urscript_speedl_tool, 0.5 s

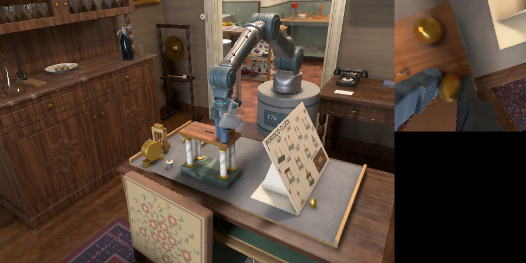R 71 561 1022, 1 100 0, 33 0 -94, 24. Base. Camera 796, -3 45 89, 100 6 0

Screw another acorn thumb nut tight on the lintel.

speedl(in_tool([-0.021, -0.012, 0.000, 0.00, 0.01, 2.09]), a=5)
rq_move(219)
set_base([0.000, 0.000, 0.000])
